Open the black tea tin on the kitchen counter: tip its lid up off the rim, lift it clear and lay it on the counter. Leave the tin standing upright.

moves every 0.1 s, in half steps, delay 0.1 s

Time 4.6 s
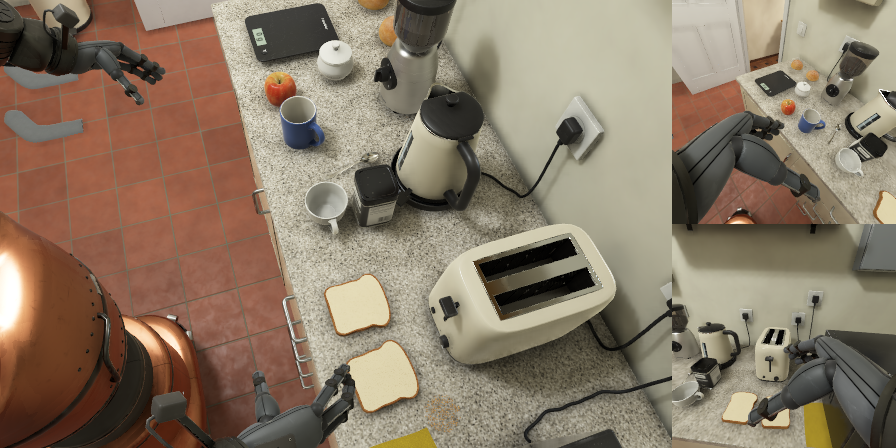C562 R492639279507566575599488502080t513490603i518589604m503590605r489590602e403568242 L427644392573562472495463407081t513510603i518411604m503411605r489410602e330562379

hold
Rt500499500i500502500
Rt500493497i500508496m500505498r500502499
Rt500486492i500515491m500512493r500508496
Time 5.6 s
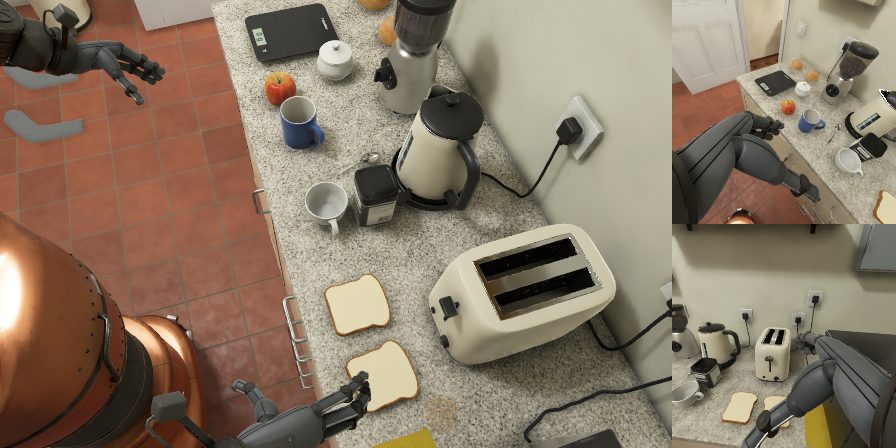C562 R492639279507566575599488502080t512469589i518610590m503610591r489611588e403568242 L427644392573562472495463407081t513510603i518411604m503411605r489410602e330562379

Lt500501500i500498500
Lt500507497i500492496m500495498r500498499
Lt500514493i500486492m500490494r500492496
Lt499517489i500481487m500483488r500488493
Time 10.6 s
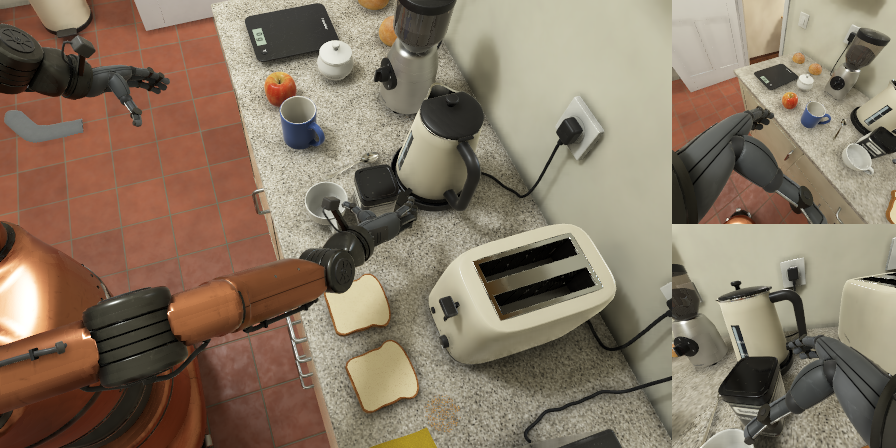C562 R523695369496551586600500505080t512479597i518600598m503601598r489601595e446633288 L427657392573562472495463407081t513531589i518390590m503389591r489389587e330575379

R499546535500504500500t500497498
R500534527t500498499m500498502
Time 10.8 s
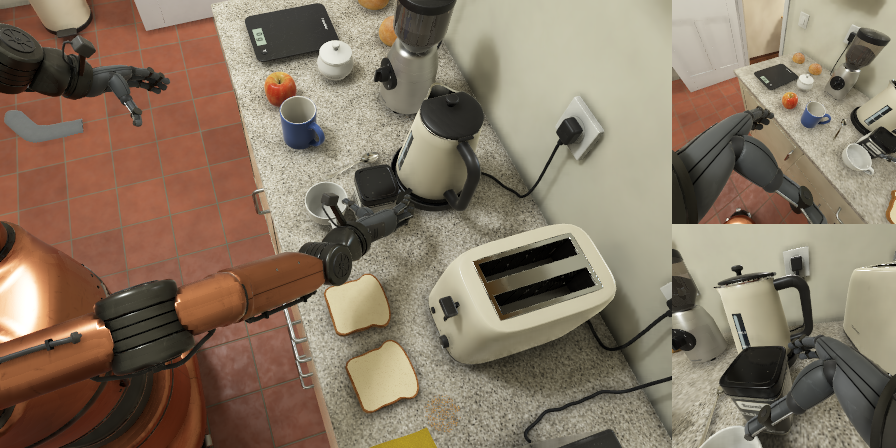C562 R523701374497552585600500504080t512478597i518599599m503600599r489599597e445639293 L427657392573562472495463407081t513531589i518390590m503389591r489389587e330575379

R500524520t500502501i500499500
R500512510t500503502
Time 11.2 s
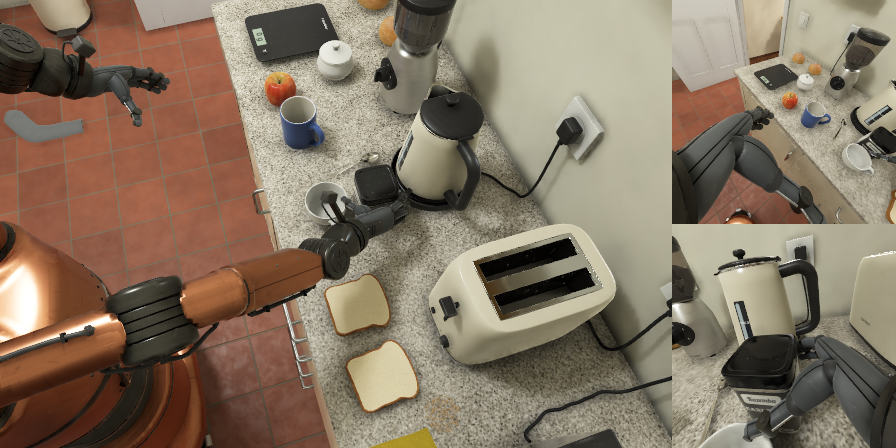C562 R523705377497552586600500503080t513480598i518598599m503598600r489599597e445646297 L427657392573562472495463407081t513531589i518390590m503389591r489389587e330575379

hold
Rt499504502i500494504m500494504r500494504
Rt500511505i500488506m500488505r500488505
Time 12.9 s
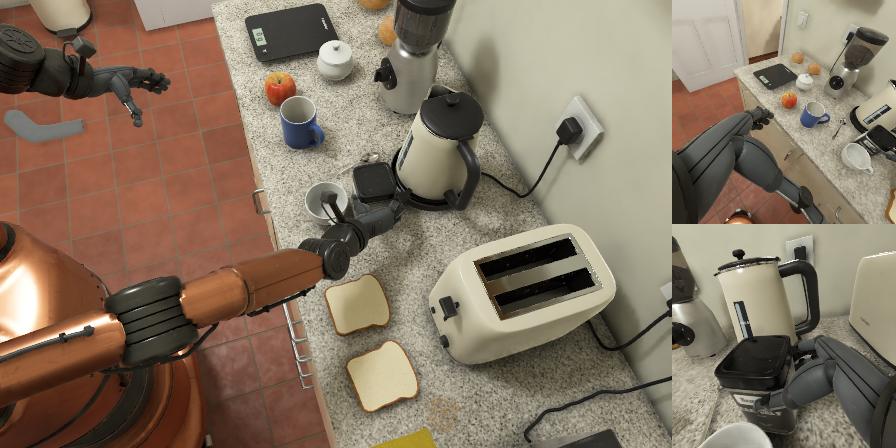C562 R522705377497552586600500503066t513501606i518580606m503580606r489576602e445646297 L428657391573562471493464407081t513531589i518390590m503389591r489389587e330575379

R497452484 L564500482515530501500
R496436480 L565498480515532501500
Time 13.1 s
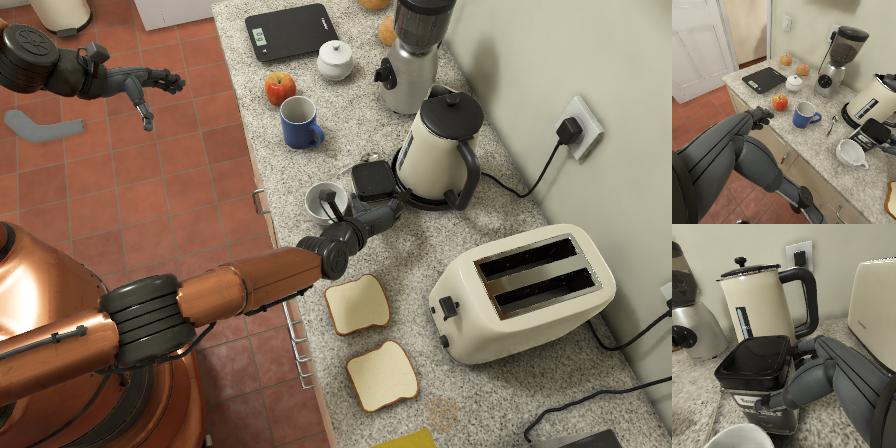C562 R522701376497552585600500503066t512501606i518580606m503580606r489576602e445642296 L435657390569564467484469406081t513531589i518390590m503389591r489389587e335574379

R486422472 L564498482513532501500
R473420467 L564498482513532501500
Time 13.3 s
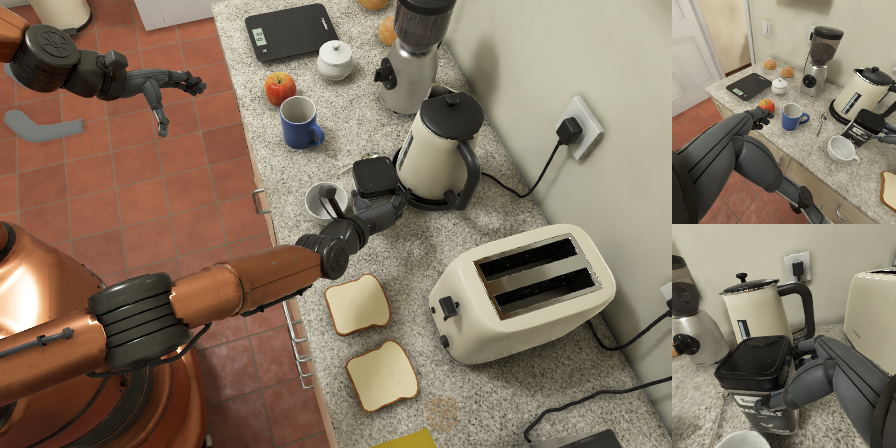C562 R522694373497552585600500503066t512501606i518580606m503580606r489576602e445635293 L442657388564567462472473408081t513531589i518390590m503389591r489389587e342574380

R451442463 L564498482515530501500
R434468461 L563498480514530499500
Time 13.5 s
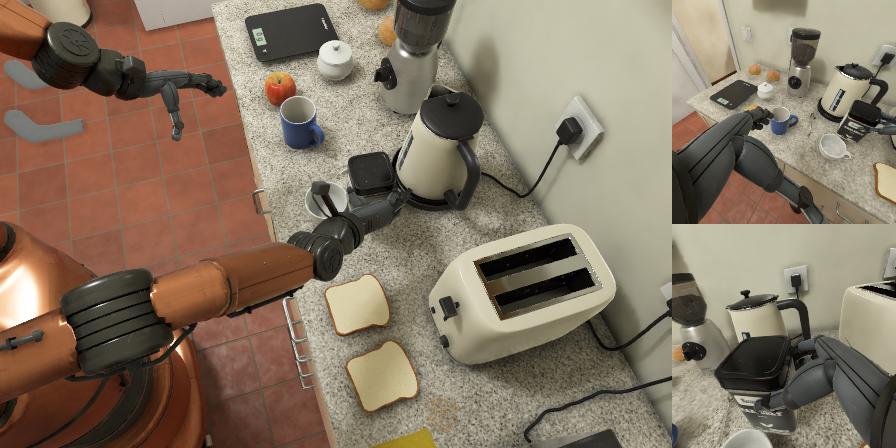C562 R518686369498552586600500503066t512501606i518580606m503580606r489576602e443625290 L449657386558569458461478411081t513531589i518390590m503389591r489389587e349574380

R438484466 L564498482514532499500
R452492475 L564498482515532501500
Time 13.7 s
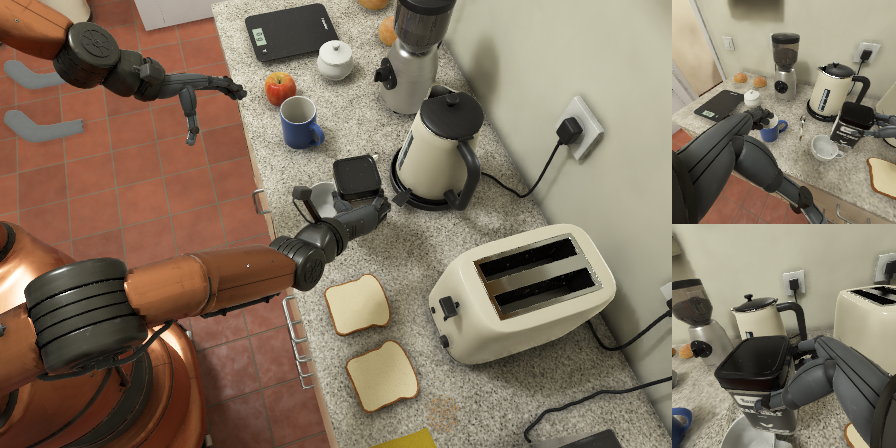C562 R511683365498552585600500503066t512501606i518580606m503580606r489576602e439615289 L456657384553572455451482415081t513531589i518390590m503389591r489389587e356575380

R473498487 L566498482515530501500
L565498480515530501500
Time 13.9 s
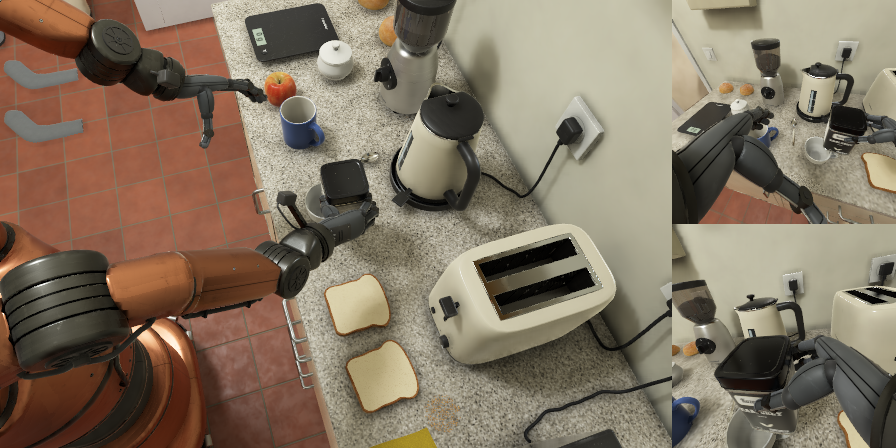C562 R506683362498552585600500503066t512501606i518580606m503580606r489576602e437610288 L463658382546575453441486421081t513531589i518390590m503389591r489389587e362576378

L565498480515532501500
L565496480515532501500e567516457
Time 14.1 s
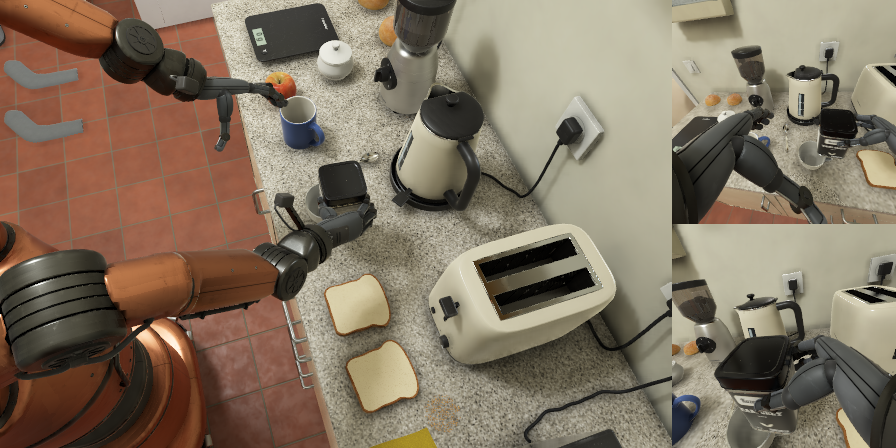C562 R506683362498552585600500503066t512501606i518580606m503580606r489576602e436609288 L470658380540578452432490428081t513531589i518390590m503389591r489389587e370577374

L563498480515530501500
L565498478515530501500
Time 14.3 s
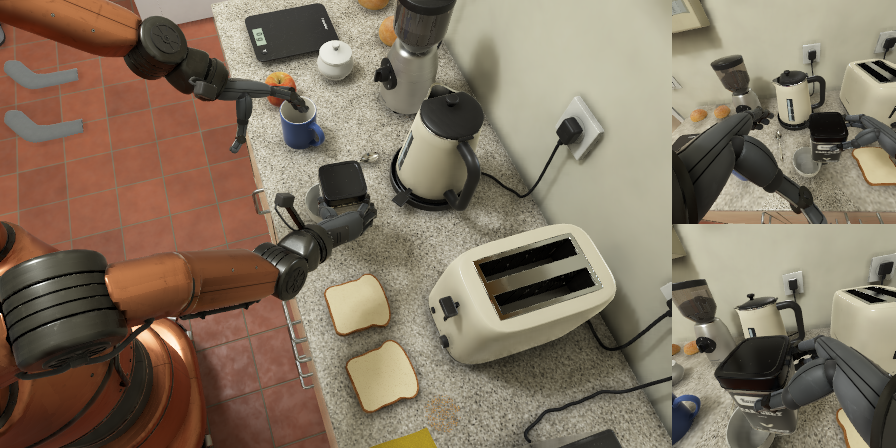C562 R506683362498552585600500503066t512501606i518580606m503580606r489576602e436609288 L478658379533581451423493436081t513531589i518390590m503389591r489389587e378579370

R500498498 L565500480513530501500
L564498482512530499500
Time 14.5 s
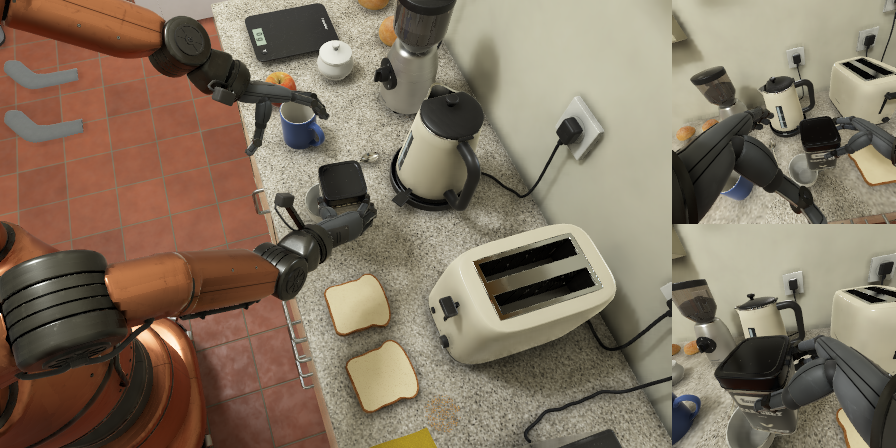C562 R506683362497552585600500503066t512501606i518580606m503580606r489576602e436609288 L485658376527584452416496446081t513531589i518390590m503389591r489389587e385582366

L564498482514532499500
R498496500 L563498480515532501500
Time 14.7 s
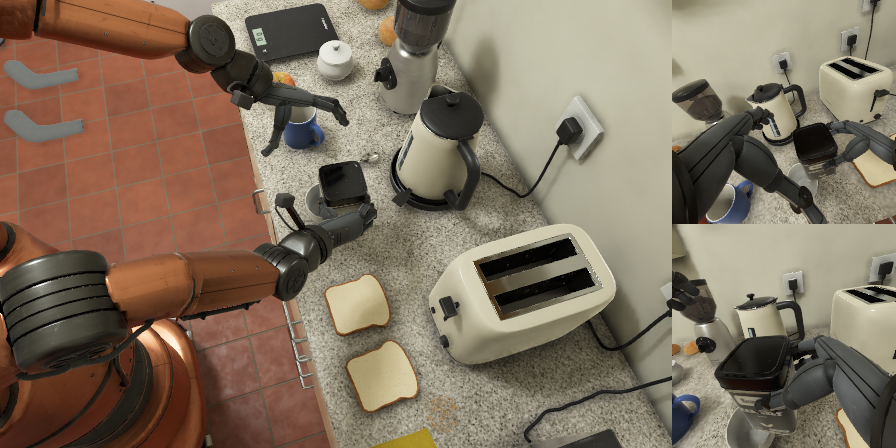C562 R506683362497552585600500503066t512501606i518580606m503580606r489576602e436609288 L492658375521586454410498456081t513531589i518390590m503389591r489389587e391586365

L561500479513530501500
L555500482510526500500
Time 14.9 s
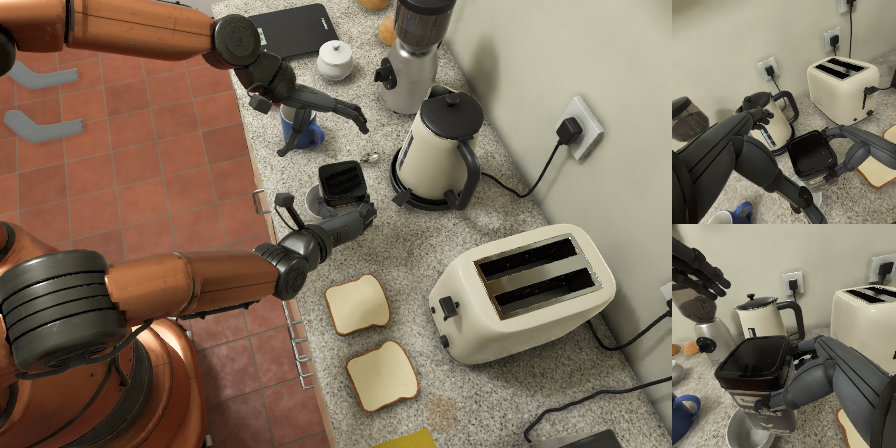C562 R506683362497552585600500503066t512501606i518580606m503580606r489576602e436609288 L499658373514589456406499467081t513531589i518390590m503389591r489389587e398591364

L532498489506516499500
hold
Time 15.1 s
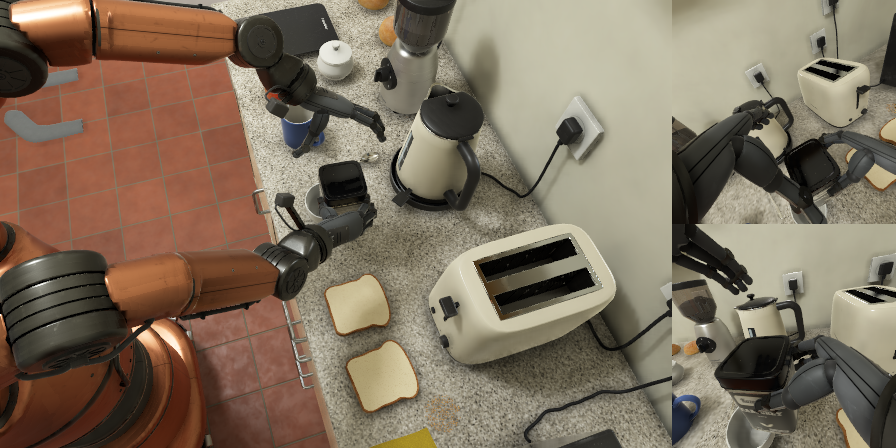C562 R506683362497552585600500503066t512501606i518580606m503580606r489576602e436609288 L504658372510590458403499476081t513531589i518390590m503389591r489389587e404597363

hold
hold
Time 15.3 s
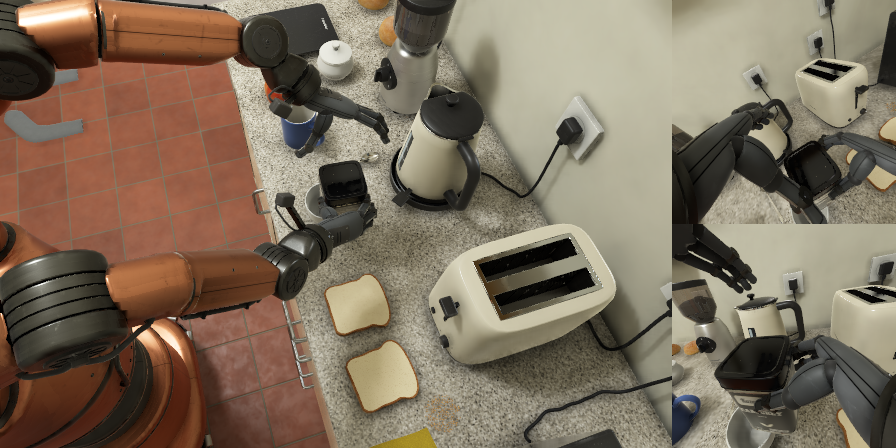C562 R506683362497552585600500503066t512501606i518580606m503580606r489576602e436609288 L505658372509591459403500477081t513531589i518390590m503389591r489389587e405599363

Rt505562481i499466498
hold
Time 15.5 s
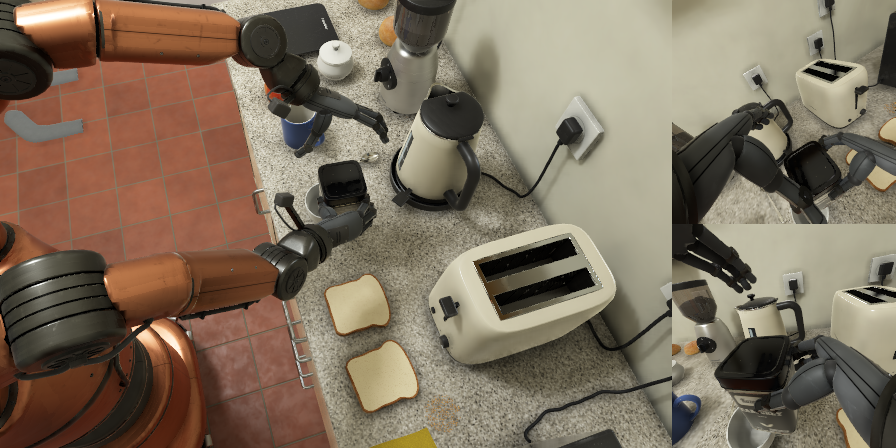C562 R506683362497552585600500503066t512501606i518580606m503580606r489576602e436609288 L505658371510590458403500477081t513531589i518390590m503389591r489389587e405599363

L500514500502500500500t500494506i500512509m500513509r500512509
L498540498502502500500t500488509
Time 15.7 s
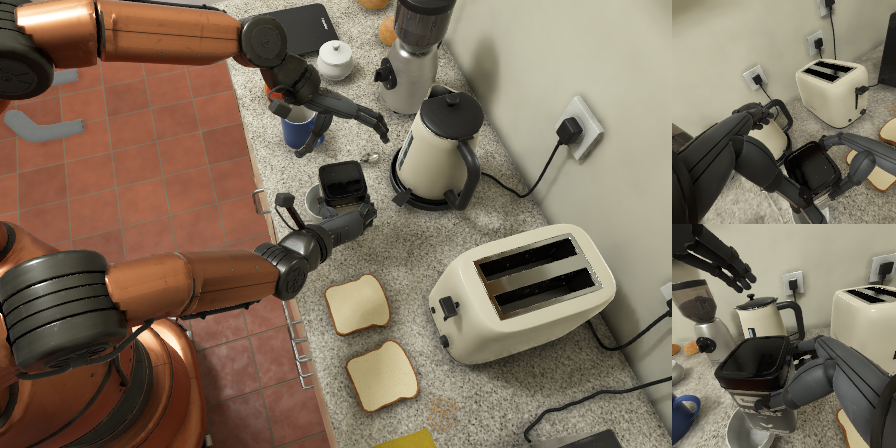C562 R506683362497552585600500503066t512501606i517580606m503580606r489575602e436609288 L505658371510591459403500477081t513531589i518391590m503390592r489389588e405599363

Ri499467498r501495500 L498558492i500511508m500511508r500511509
L503564485t500493505i500504503r500504503
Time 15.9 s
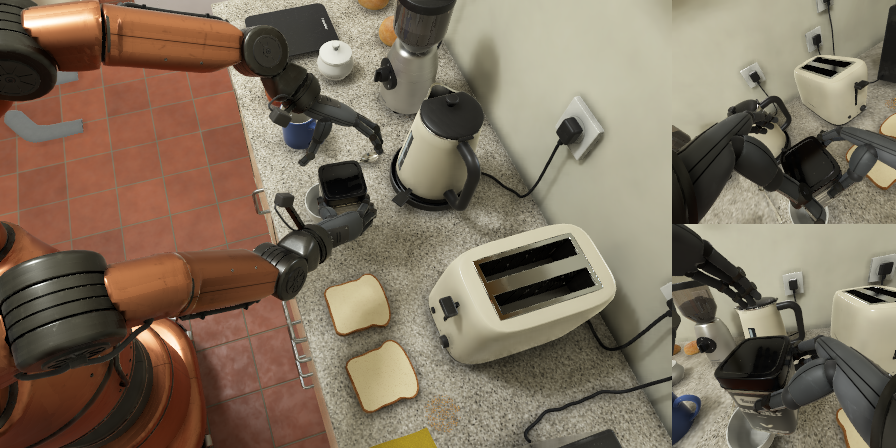C562 R506683362497552585600500503066t512501606i517580606m503579606r489575602e436609288 L505664371509591459403500478081t513524596i518400597m503400599r489399595e406600364

L504556479t500496503i500503502r500503502
L500540482i500503502m500503501
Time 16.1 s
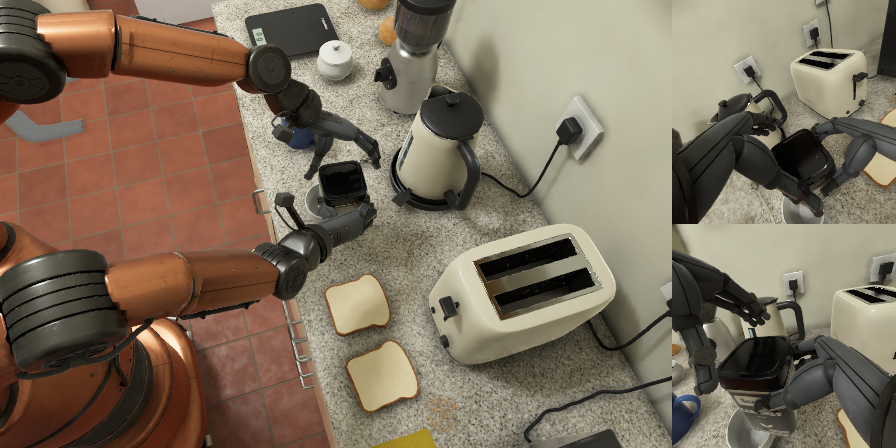C562 R506683362497552585600500503066t512501606i516580606m503579606r489575602e436609288 L505671369509591459402500478081t513519599i518403599m503403601r489402598e407602365

Rt504562481r501496501 L499522488t501486505i500514505m500509502
L499510496t500503498i500499500m500500499
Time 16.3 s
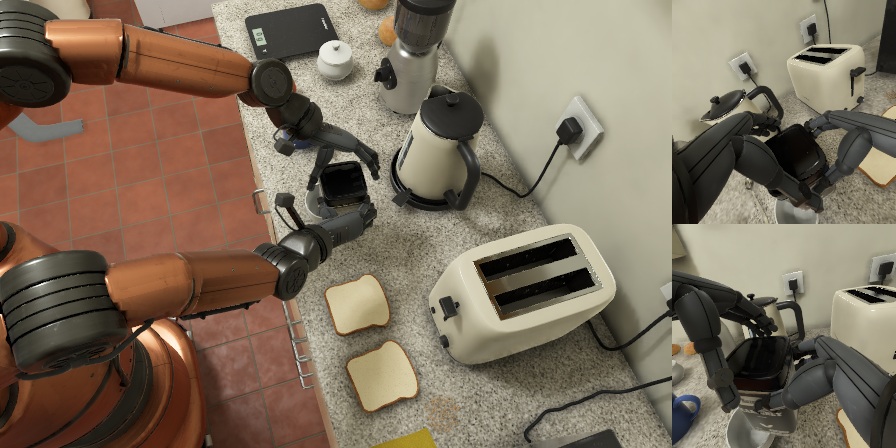C562 R506683362497552585600500503066t512501606i516580606m503579606r489575602e436609288 L505675367509591459403500478081t513517600i518405601m503404602r489403598e408603365

Rr502494500 Lt500496501i500501500m500499500
Lt500505497i500493497m500495499
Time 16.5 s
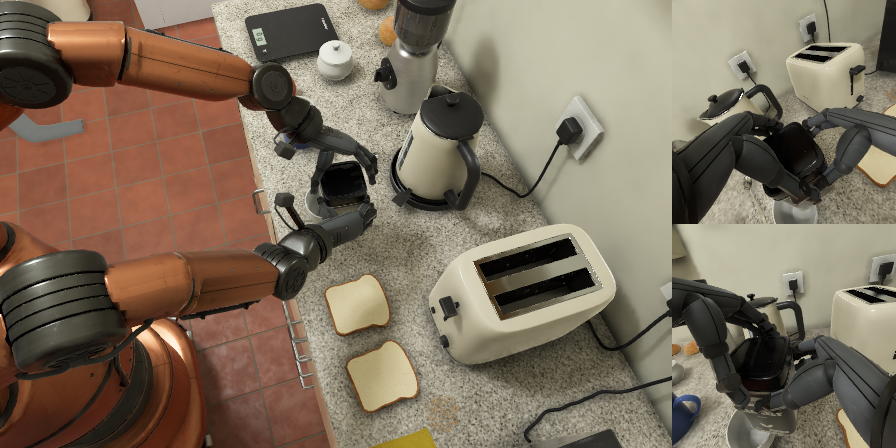C562 R506683362497552585600500503066t512501606i516580606m503580606r489576603e436609288 L505676367509591459403500478081t513514601i518408602m503406602r489403598e409604365

hold
Lt500504499i500497499
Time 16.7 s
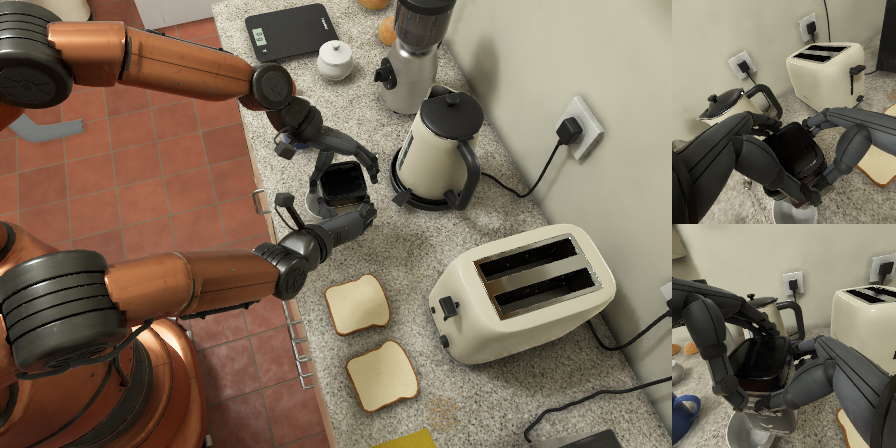C562 R506683362497552585600500503066t512501606i516580606m503580606r489575602e436609288 L505676367509591459403500478081t513515600i518406601m503404602r489403598e409604365

hold
L498496500
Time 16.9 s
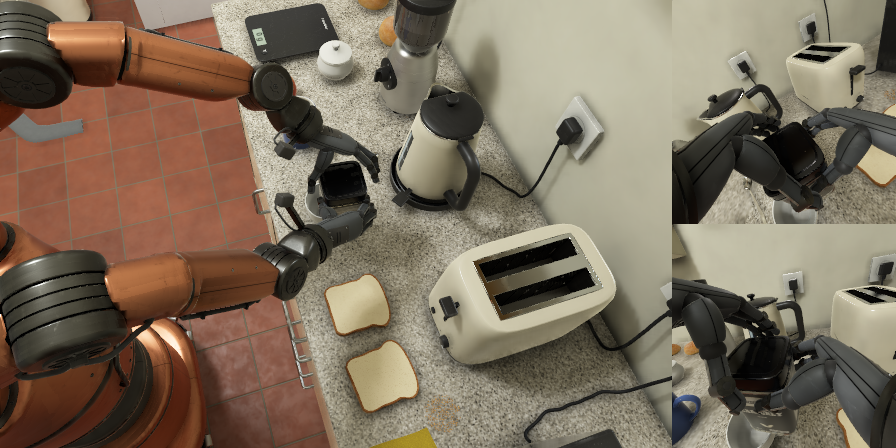C562 R506683362497552585600500503066t512501606i516580606m503580606r489575602e436609288 L505676367509591459403500478081t513517600i518404600m503403601r489403598e409604365

hold
L500496498
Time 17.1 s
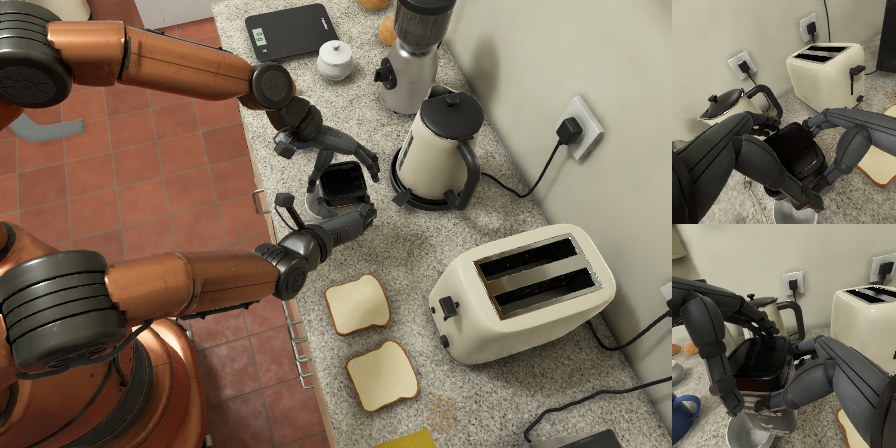C562 R506683362497552585600500503066t512501606i516580606m503580606r489575602e436609288 L505675367509591459403500478081t513518600i518404600m503403601r489403598e409604365

L500498498
hold
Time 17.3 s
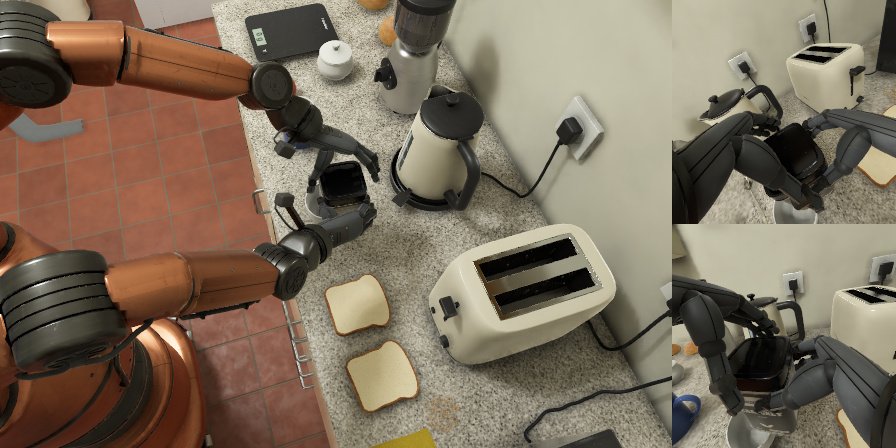C562 R506683362497552585600500503066t512501606i516580606m503580606r489575602e436609288 L506675367509591459403500478081t513518600i518404600m503403601r489403598e409604365

Lt500495502i500506503m500506503r500506503
Lt500485505i500512505m500512504r500512504
Li500512504m500512503r500512503
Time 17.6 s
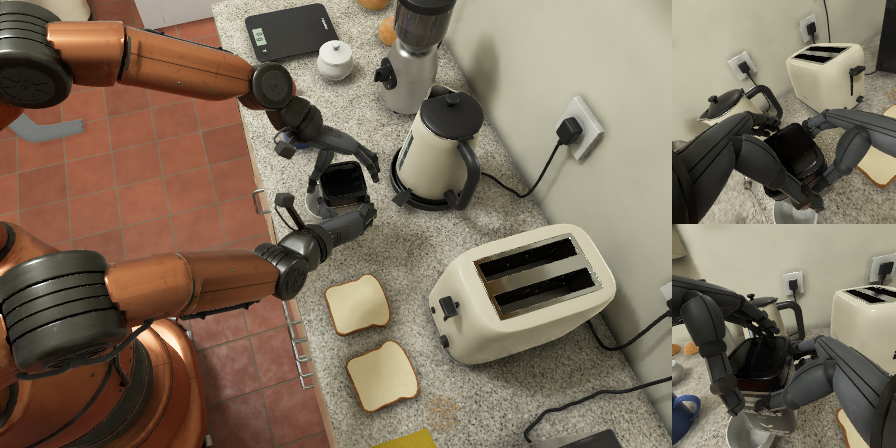C562 R506683362497552585600500503066t512501606i516580606m503580606r489575602e436609288 L506675367509591459403500478081t513517600i518405601m503404602r489404599e409604365

Li500510502m500511501r500509501
Rt504562481i501468498r501495501 Lt500505498i500508500m500512500r500512500
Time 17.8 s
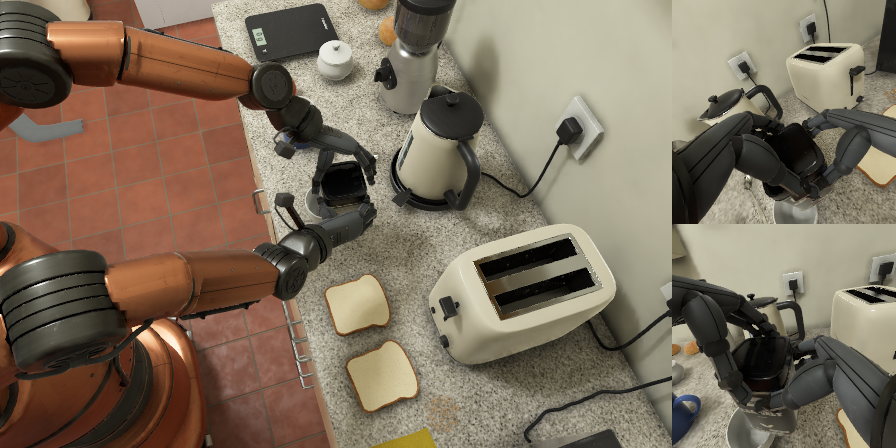C562 R506683362497552585600500503066t512501606i516580606m503580606r489575602e436609288 L505675367509591459403500478081t513508604i518414605m503413605r489413602e409604365

Lt500484502i500514503m500506501r500504501
Rr501493501 Lt502456498i499526502m500511501r500507501
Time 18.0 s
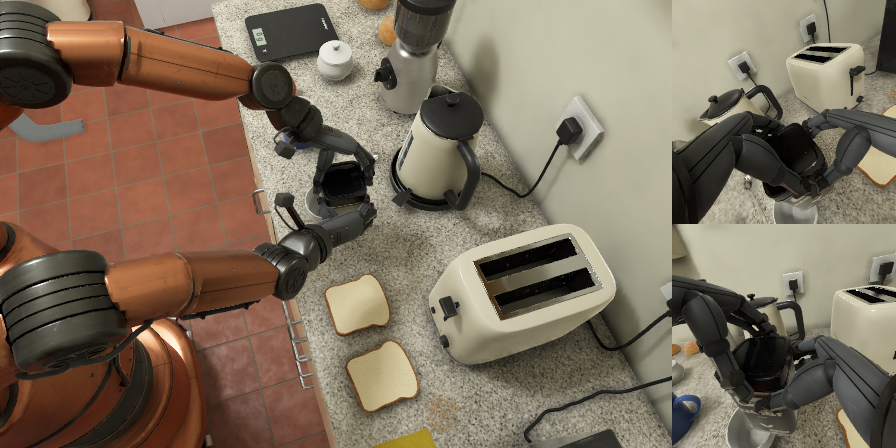C562 R506683362497552585600500503066t511501605i517580606m503579606r489576602e436609288 L506675367510591459403500478079t513509603i518417605m503417605r489417602e409604365

Lt504436487i499536497m500516499r501509501
Li499538497m500518499r501509501
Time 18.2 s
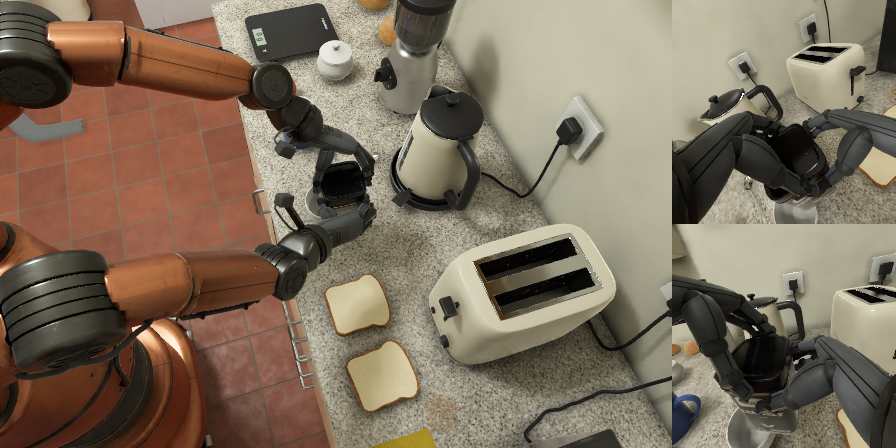C562 R506683362497552585600500503066t510501605i518580606m503580606r489576603e436609288 L506675367510591459403500478076t513507604i518418606m503418605r489418602e409604365

Lt504432485i500543492m501524497
hold
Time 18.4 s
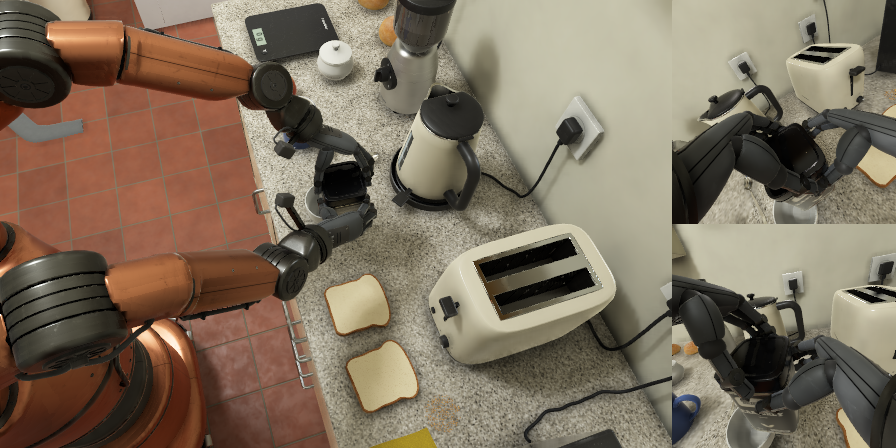C562 R506683362497552585600500503066t510501605i518580606m503580606r489576603e436609288 L505675367510591459402500478075t513505604i517418606m503418605r489418602e408603365

hold
Li498540493m500522497
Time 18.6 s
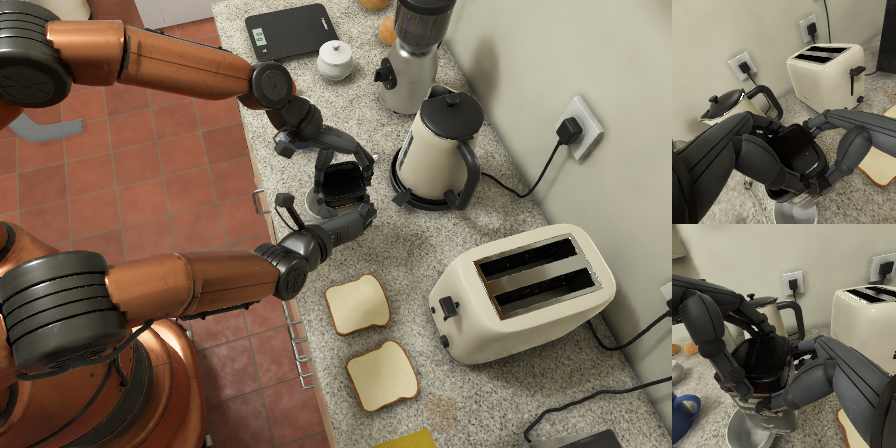C562 R506683362497552585600500503066t510501605i518579606m503580606r489576603e436609288 L506675367510591459403500478075t513508604i518420606m504419606r490419602e408604365

hold
R500500500500500502500 L498496498500502498500t504429484m500521497r500507500e499498494
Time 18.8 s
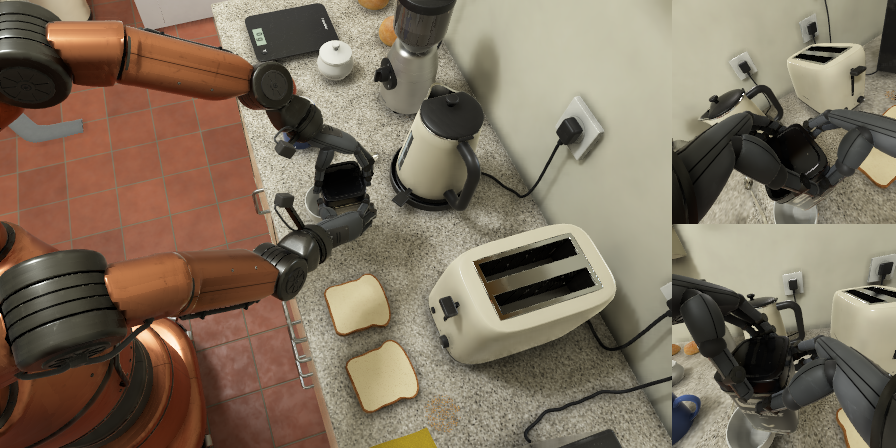C562 R506683362498552585600500503066t510500605i518579606m503580606r489576603e436609288 L506675367510591459403500477076t513508604i518420605m504420606r490419603e409604365

Rt508562481i499469498 L498492498501500496500e495494497
R500502498 L498488498501500496500e492490502
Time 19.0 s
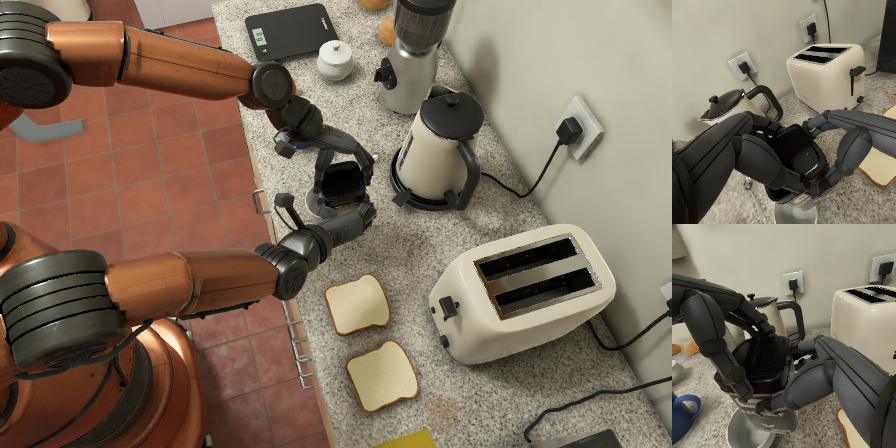C562 R506683362497552586600500503066t510500605i518579606m504579606r489576603e436609288 L506675367510591459402501478075t513508604i516420605m503420605r489419603e409603364

R500504498 L496486499501500496500
R500508498 L498484500501500494500
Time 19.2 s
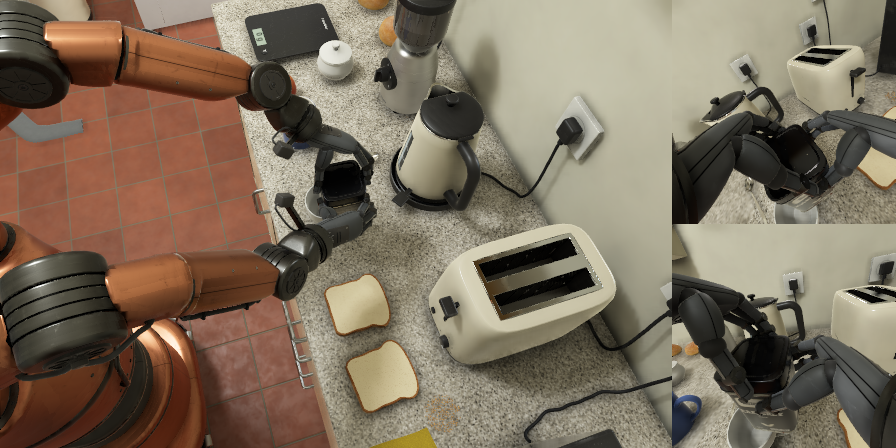C562 R506683362497551586600500503066t510500605i518579606m504579606r489576603e436609288 L506674367511591460403502478075t513508604i516420605m502420605r489419602e408603364

R500508498 L498486500
L498492500t504429484i501540493r501508500
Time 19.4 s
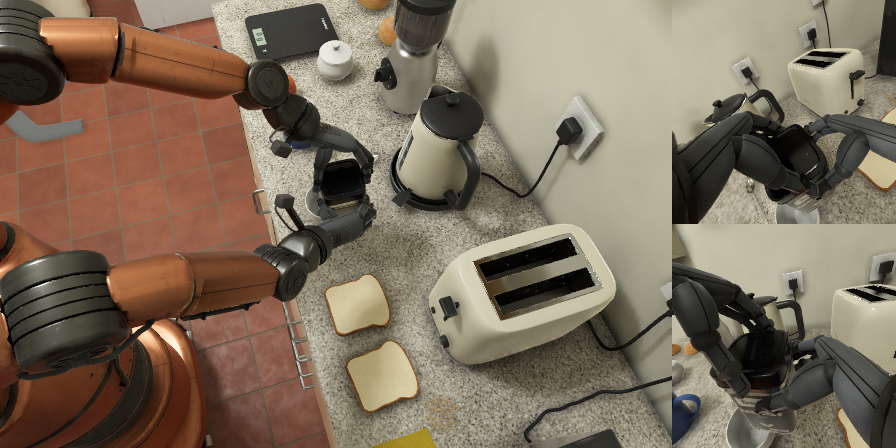C562 R506684362497552586600500503066t511500605i518579606m504579606r489575603e437610288 L505673367513591460403504478075t513508604i516420605m503420605r489419602e407602365

hold
hold
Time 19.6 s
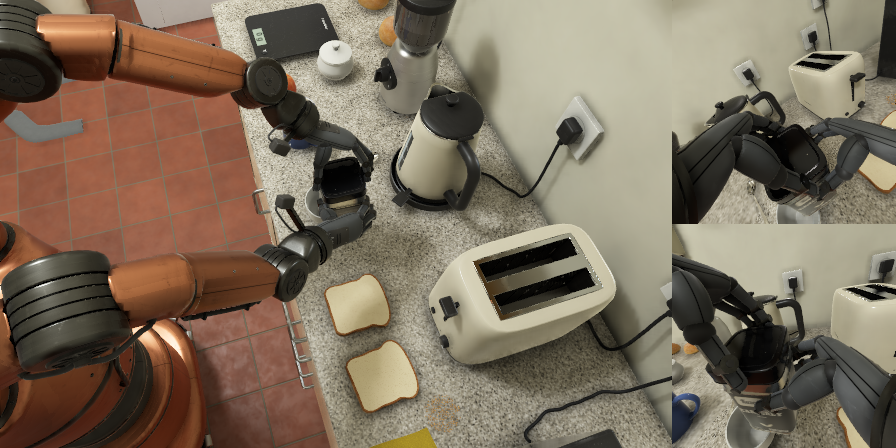C562 R506684362497552586600501503066t511500605i517579606m503579606r489575603e437610288 L505672367513591460403505478075t513508604i517420605m503420605r489419602e407601365

hold
hold
